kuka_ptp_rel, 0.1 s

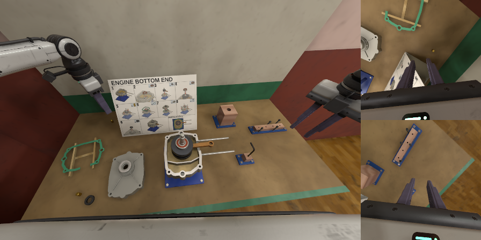R joints 103 83 -97 106 -87 95 -100, 387 -449 189, -1 0 -100, -84 -54 0, 36. L joints 100 46 -107 74 100 -83 -18, 549 337 149, -1 0 -100, 70 71 -1, 34. Torso joints 386. Base. Camera 146 -2 550, 63 -1 -77, -2 -100 0

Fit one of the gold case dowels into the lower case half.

R: PTP_REL {A1 0.00, A2 0.04, A3 0.00, A4 0.06, A5 -0.01, A6 -0.01, A7 0.02}
L: PTP_REL {A1 -2.58, A2 -0.85, A3 -0.10, A4 -4.19, A5 -0.01, A6 1.89, A7 -3.21}
